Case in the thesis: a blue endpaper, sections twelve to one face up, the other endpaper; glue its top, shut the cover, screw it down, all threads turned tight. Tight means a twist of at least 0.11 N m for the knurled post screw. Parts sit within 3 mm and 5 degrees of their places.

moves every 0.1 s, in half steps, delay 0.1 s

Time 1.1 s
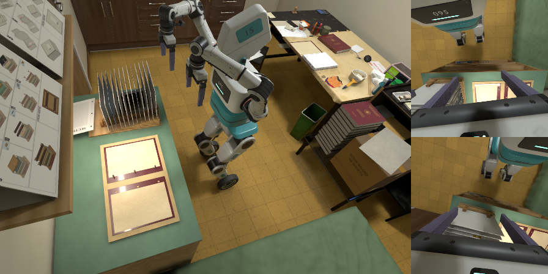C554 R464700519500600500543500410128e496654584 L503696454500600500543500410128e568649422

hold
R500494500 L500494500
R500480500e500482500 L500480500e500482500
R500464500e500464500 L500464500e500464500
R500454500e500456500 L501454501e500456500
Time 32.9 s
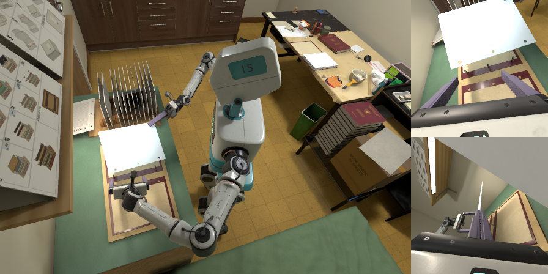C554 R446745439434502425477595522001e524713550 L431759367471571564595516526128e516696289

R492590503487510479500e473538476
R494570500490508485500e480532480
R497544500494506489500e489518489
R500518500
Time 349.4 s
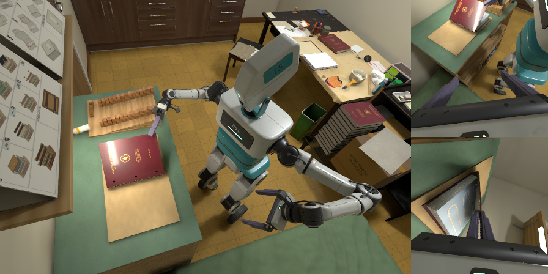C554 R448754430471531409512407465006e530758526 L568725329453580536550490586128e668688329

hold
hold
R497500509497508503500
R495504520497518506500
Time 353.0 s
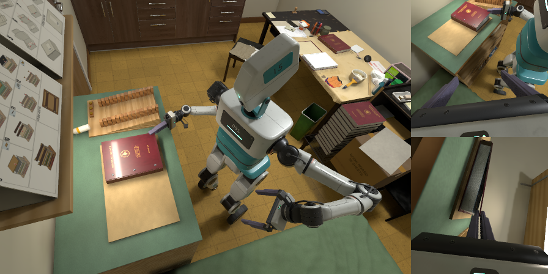C554 R444771445426510433498401487006e568765502 L568725329453580536550490586128e668688329

hold
R504502501503500497490
R504500501503500497510
R503500503504500496507
hold
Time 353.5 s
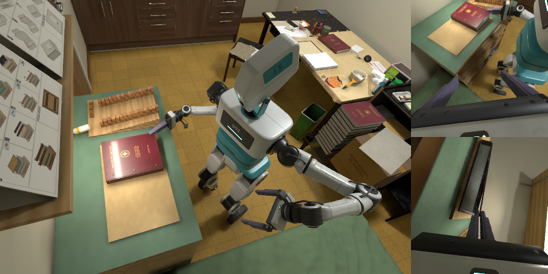C554 R444771445426510433498401487006e568765502 L568725329453580536550490586128e668688329

hold
hold
hold
R503500500
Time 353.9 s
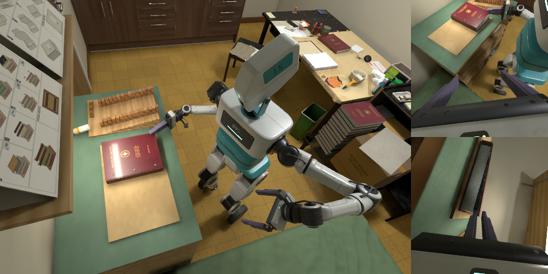C554 R444771445426512433497401485013e568765503 L568725329453580536550490586128e668688329

R516500504500500500500
R527498510
R531498511
R533498510
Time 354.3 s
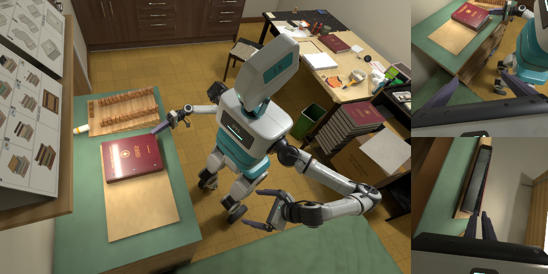C554 R448771447426512434497401485013e571763503 L568725329453580536550490586128e668688329

R533500510
R534498511
R540488505503494503500
R542478491506486508517
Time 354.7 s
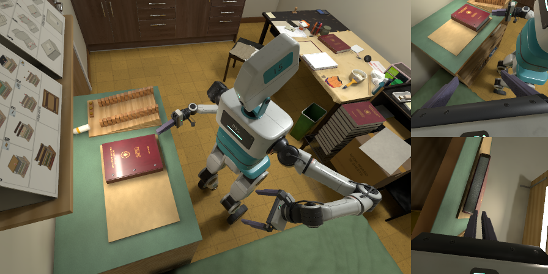C554 R455771449427512433497401485013e579759501 L568725329453580536550490586128e668688329

R531470454513470521500
R518468419523456531500
R512470411526450537500
R513476418527452538500
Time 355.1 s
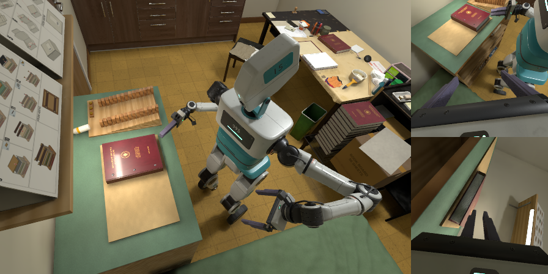C554 R461764437444511418519405474029e575759505 L568725329453580536550490586128e668688329

R515480428529454539500
R515484436530454541500
R511488446530456541500
R505492455530460544500
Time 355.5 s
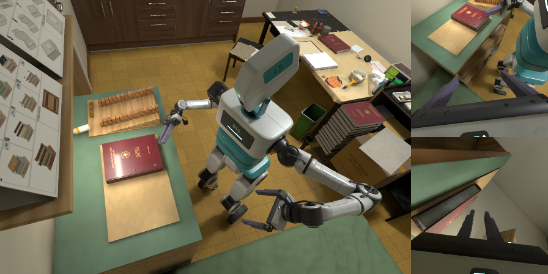C554 R464760421471518406557424468030e553764515 L568725329453580536550490586128e668688329

R502494463532460545500
R498496470532462545500
R493498479532464545500
R487498485533464546500
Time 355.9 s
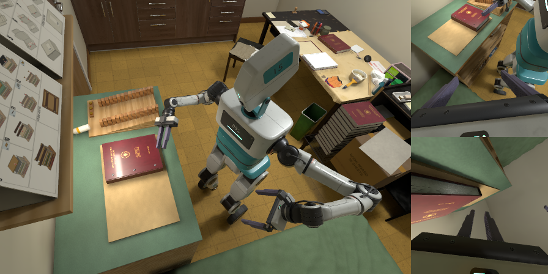C554 R464759414491535407586456475030e528762521 L568725329453580536550490586128e668688329

R479498493536464546500
R472498500536466546500
R466498509536468546500
R461496515537468545500
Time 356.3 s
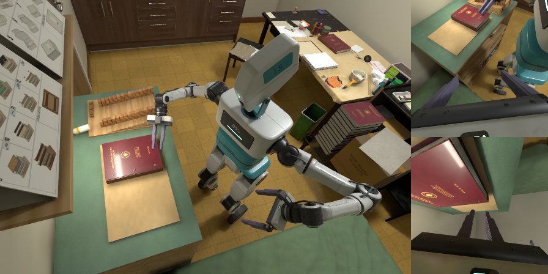C554 R459759413498557418600494494030e503752524 L568725329453580536550490586128e668688329

R452492523539468543500
R447492532540470542500
R451492533534476534500
R459492530527484524500
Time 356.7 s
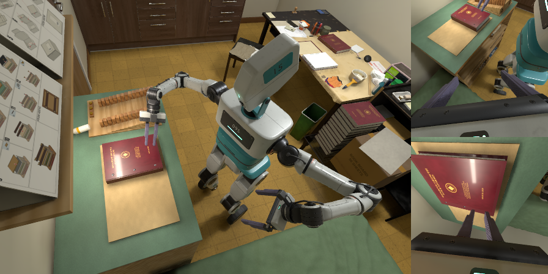C554 R448757418494578438595524520030e485733524 L568725329453580536550490586128e668688329

R479494519516492513500
R494498506504498504500
hold
hold
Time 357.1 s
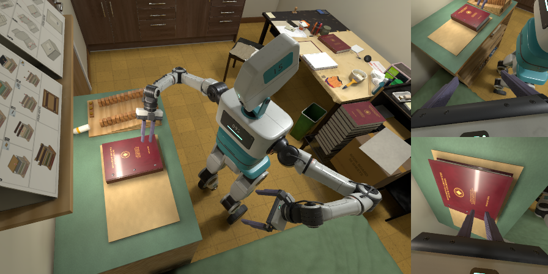C554 R445756422490583445592529528030e480724524 L568725329453580536550490586128e668688329

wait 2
B500500502
B500500506
B500500513
B500500521
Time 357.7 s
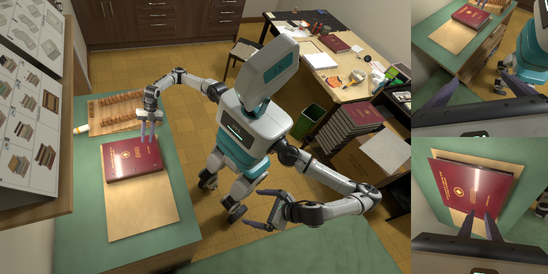C554 R445756421491583445592529528030e480724523 L568725329453580536549490587128e669688330

B500500528
B500500534
R499500499 B500500541
L503500500 B500500547
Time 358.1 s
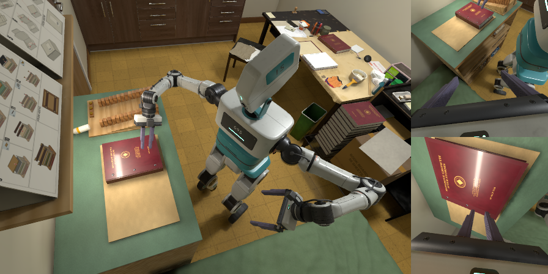C554 R446756409495583444589529535030e473724514 L577725328450580532542490590128e677688337

R501500499 B500500553
B500500558
B500500563
B500500567
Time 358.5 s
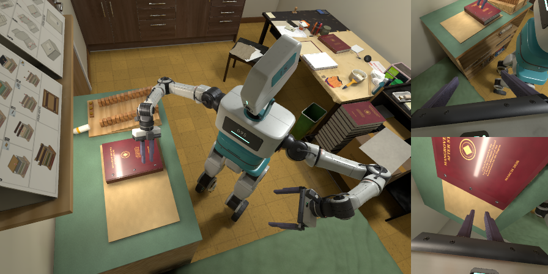C554 R452756388504583444582529549030e461724496 L594725329445580523527490596128e692688354

B500500571
B500500575
R500498497 B500500578
B500500580
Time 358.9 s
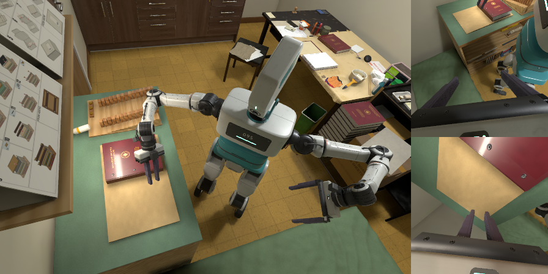C554 R464756361516583447570529566030e450724468 L616725334441580511506490599128e706688380

R500500500 B500500581
B500500582
B500500583
B500500583
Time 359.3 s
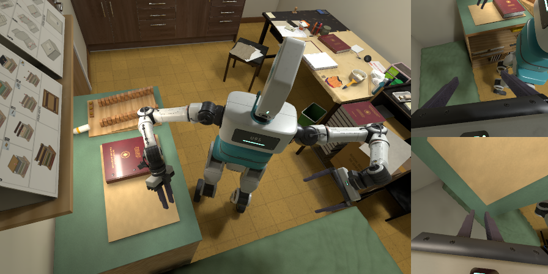C554 R486756334529583452551529581030e446724434 L640725345441580496481490598128e715688412

B500500583
B500500581
B500500579
B500500576
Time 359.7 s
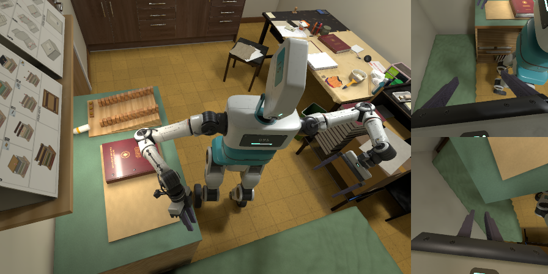C554 R514756313540583461529529591030e450724400 L660725363443580481457490590128e716688446

B500500573
B500500570
B500500566
B500500561
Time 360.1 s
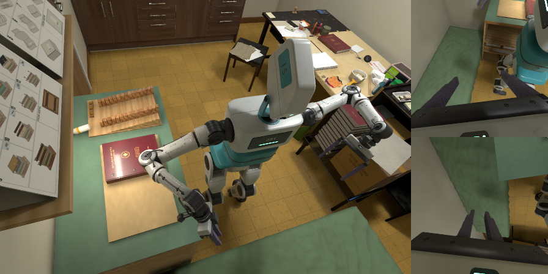C554 R543756301548583471508529595030e461724371 L674725382449580469438490578128e710688476

B500500555
B500500550
B500500544
B500500538
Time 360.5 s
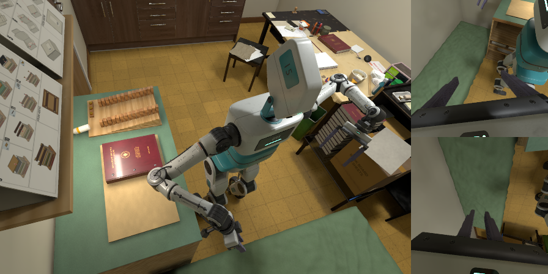C554 R566756296552583480491529595030e473724351 L681725399455580461425490566128e700688498

R497500500 B500500531
B500500525
L499500499 B500500518
L500500497 B500500511
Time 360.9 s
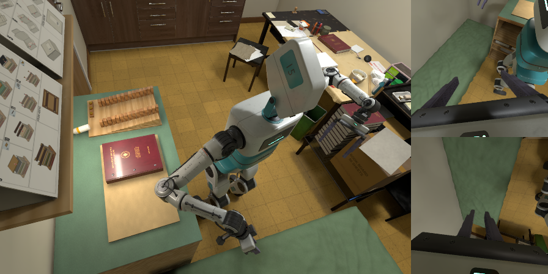C554 R580756295554583485482529594030e482724341 L684725409459580456419490558128e693688510

hold
B493500500
B483500499
B471500500
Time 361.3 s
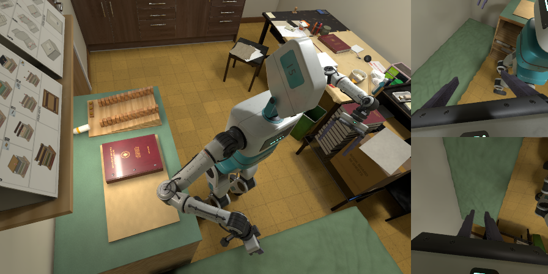C554 R582757296554583486480529594030e483724340 L684725411460580456418490556128e692688512

R497496503 B461500500
B452500500
B445500500
B439500501
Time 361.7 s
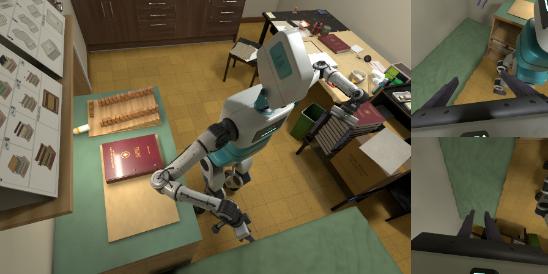C554 R573756309554583486480529594030e474724353 L675725424460580456418490556128e683688525

B436499501
B434500500
B435500500
B438500500
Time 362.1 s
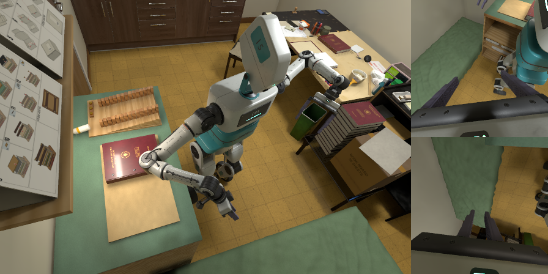C554 R557756332554583486480529594030e458724376 L659725448460580456418490556128e666688548

B443500500
B449500500
B458500500
B467500500
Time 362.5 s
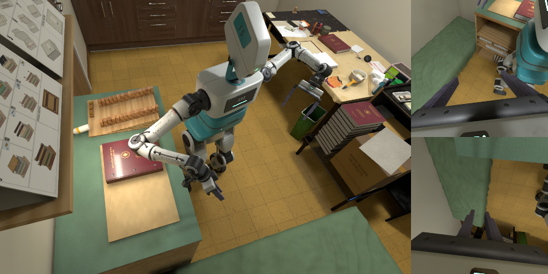C554 R542756353554583486480529594030e443724397 L644725469460580456418490556128e652688569

B478500500
B489500500
B497500496
B501500486
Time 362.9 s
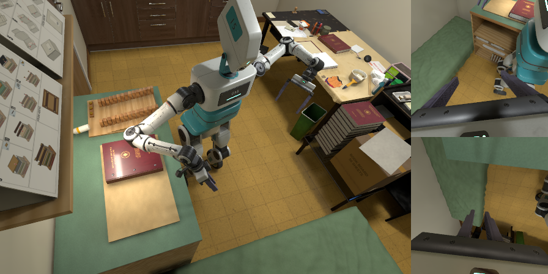C554 R536756362554583486480529594030e437724406 L638725478460580456418491556128e646688578

B501500471
R497500500 L499500499 B500500457
B499500445
R497500500 L499500499 B499500436
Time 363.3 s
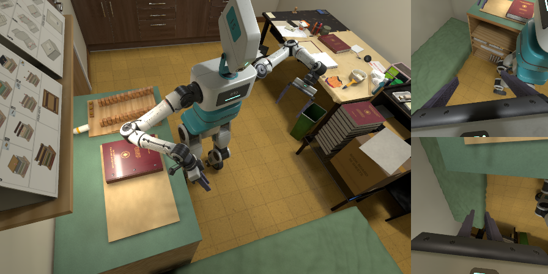C554 R525756362553583482487529595030e430724414 L636725469457580459423490563128e652688568

B500500430
B500500428
B500500429
B500500433
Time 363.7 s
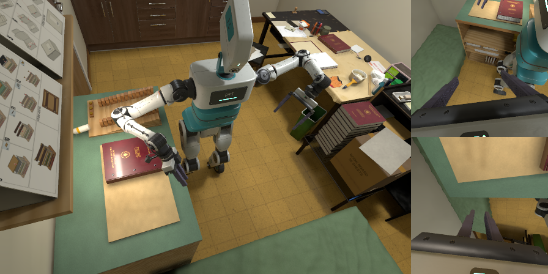C554 R496756367548583471507529595030e414724438 L627725449449580469437490577128e664688543

B500500439
B500500449
B500500461
B500500475
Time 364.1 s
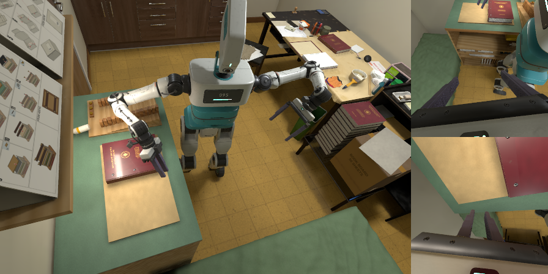C554 R472756377542583463525529592030e405724461 L616725432444580479453490588128e670688518

R503500500 L501500501 B500500489
hold
hold
hold
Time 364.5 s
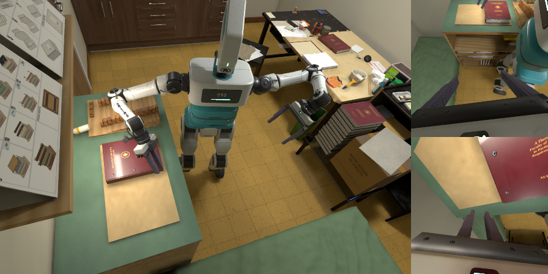C554 R467756380540583461529529591030e403724467 L613725429444580482457490590128e670688512

hold
R478504523510498513500
R451506547520496528500
R427504563526496537500
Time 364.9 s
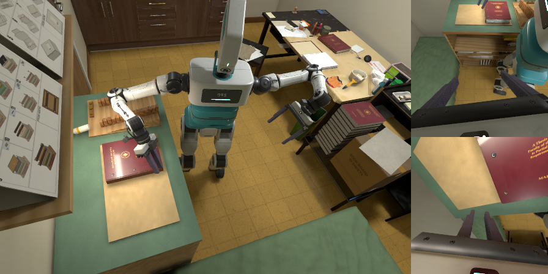C554 R465757382537585464528527592030e403722467 L613725429443580482457490590128e670688512

R410500572531496539500
R400494573533498538500
R399486572531500536500
R402482572530502532500
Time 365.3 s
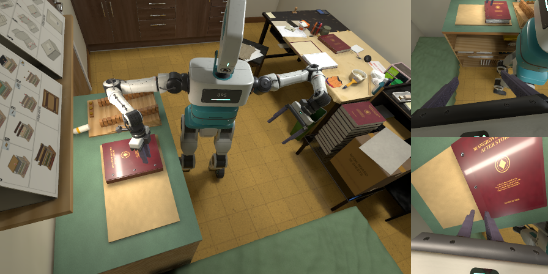C554 R447756396512598484520513597030e400707469 L613725429443580482457490590128e670688512

R402480572530502527500
R402478572528504520500
R407478569527506512500
R410480569524508507500
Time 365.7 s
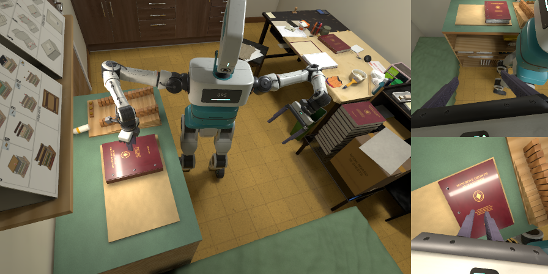C554 R426752412492599507520495598030e401686476 L613725429443580482457490590128e670688512

R413486569521508501500
R414492567516508496500
R414498567511510491500
R416506566506510489500
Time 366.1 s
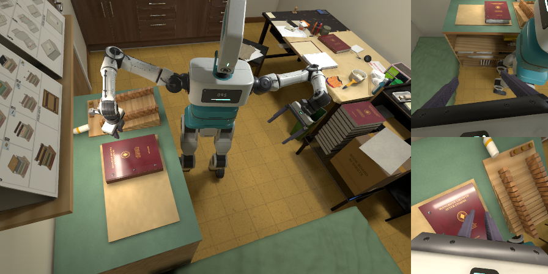C554 R407749427493597522526480594030e404675487 L613725429443580482457490590128e670688512

R420514564500510486500
R420522562494510489500
R420526562490508490500
R421530563489508492500
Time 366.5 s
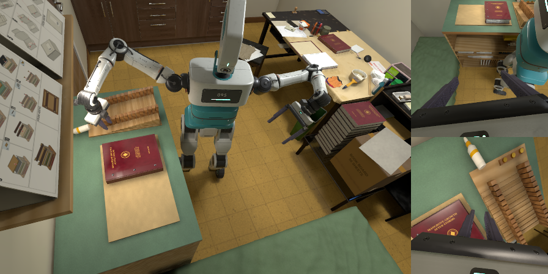C554 R389752442505597522532477592030e407671497 L613725429443580482457490590128e670688512

R423532562487508496500
R424534563486506500500
R426536567486504503500
R427536571489502506500
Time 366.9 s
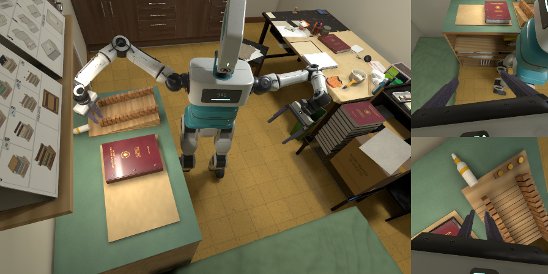C554 R372759456510599512536485592030e409673506 L613725429443580482457490590128e670688512

R430534574490502507500
R434534578490502510500
R437532578492502511500
R448524567494502511500e507512524
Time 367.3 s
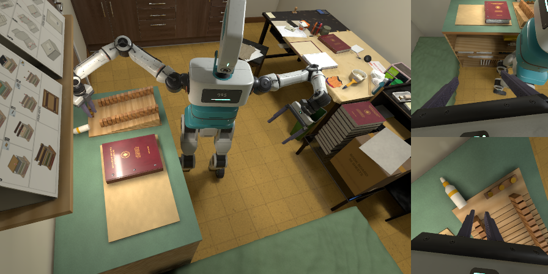C554 R357767472506600503538495592030e410678514 L613725429443580482457490590128e670688512

R464518548497502509500e506506514
R480510526500500506500
hold
R500500500
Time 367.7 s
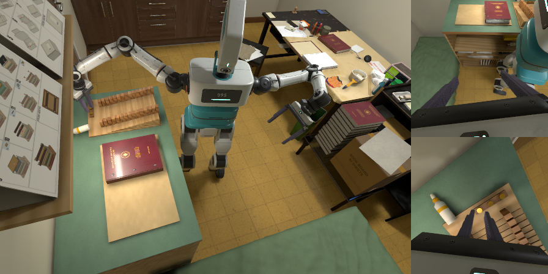C554 R349771484500600500539500592030e411680518 L613725429443580482457490590128e670688512

hold
R500502500
R500518500
R501536499
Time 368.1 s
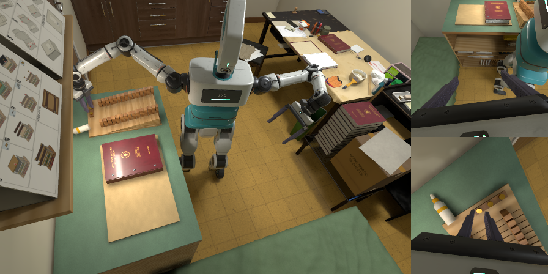C554 R349771484500600500539500592030e411680518 L613725429443580482457490590128e670688512

R501546499
R501542499
R501526499
hold
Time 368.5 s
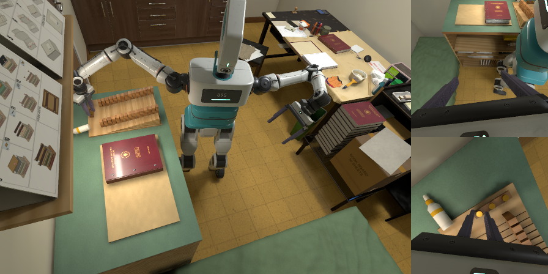C554 R349780483500600500539500592030e410684517 L613725429443580482457490590128e670688512

R500500500
R500498500500500500470
hold
hold
hold
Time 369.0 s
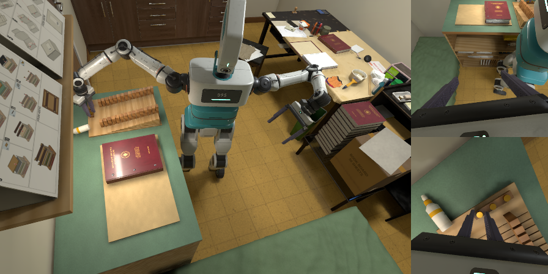C554 R349781483500600500539500592030e410684517 L613725429443580482457490590128e670688512

hold
hold
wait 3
R500486500
R500470497
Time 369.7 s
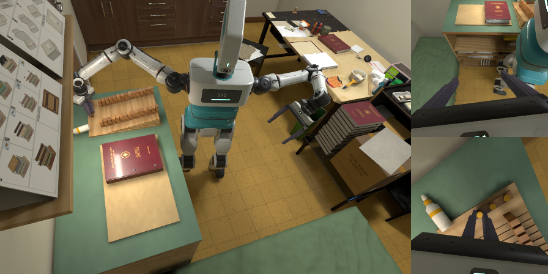C554 R349781483500600500539500592017e410684517 L613725429443580482457490590128e670688512

R507456487500492500500
R517450472500480500500
R528456454500472500500
R535466439500466500500
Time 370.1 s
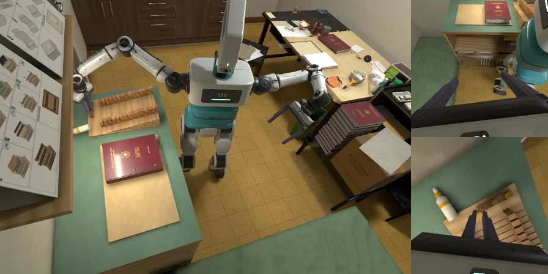C554 R351771479499600500530500595017e411681518 L613725429444580482457490590128e670688512

R538476430500464500500
R542482429499464499500
R543486427499464499500e493490479
R540488427500464500500e490492473
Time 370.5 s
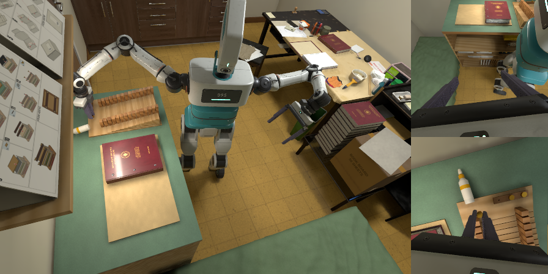C554 R360766464499600500503500600017e411678516 L613725429444580482457490590128e670688512

R542490426500464500500
R543492427499464499500
R542494429499464499500
R542496426499464499500
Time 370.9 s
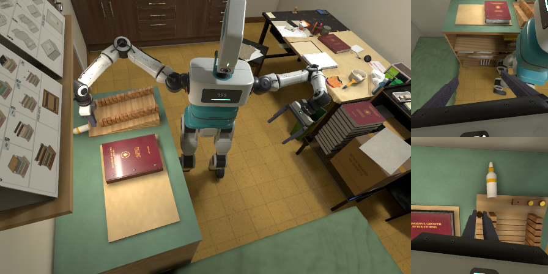C554 R369764448499600500475500597017e409677510 L613725429443580482457490590128e670688512

R542496426500464500500
R543496427500464500500
R543498427500464500500
R543500427500462500500
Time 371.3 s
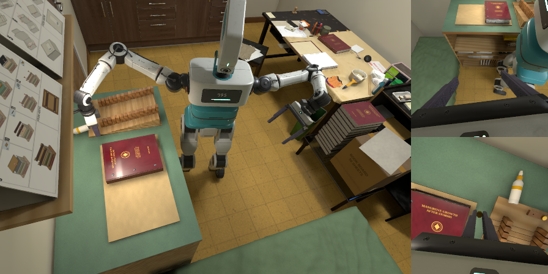C554 R378763431500600500450500586017e405681502 L613725429443580482457490590128e670688512

R542500429500464500500
R542500426499464499500
R542502426499464499500
R540502427500464500500
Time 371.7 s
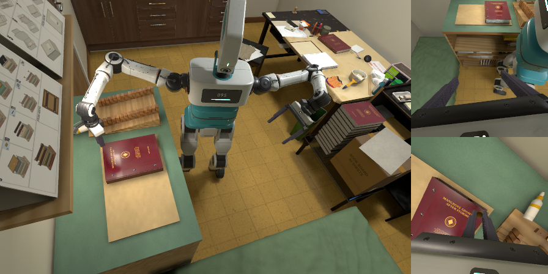C554 R387763415500600500427500569017e401687490 L613725429443580482457490590128e670688512

R542502429500464500500
R543502427500464500500
R543504427499464501500
R542504426499464501500
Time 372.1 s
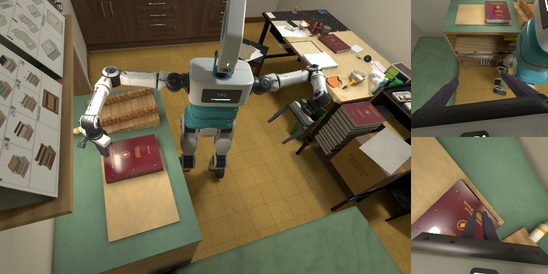C554 R396763399500600501411500546017e399698476 L613725429443580482457490590128e670688512

R542504426499464499500
R542504429499464499500
R535504442499470501500
R525502457499478501500
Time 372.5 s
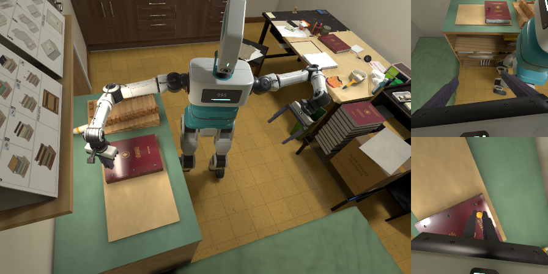C554 R405764384500600500402500520017e402710459 L613725429444580482457490590128e670688512

R514502477500488500500
hold
hold
hold
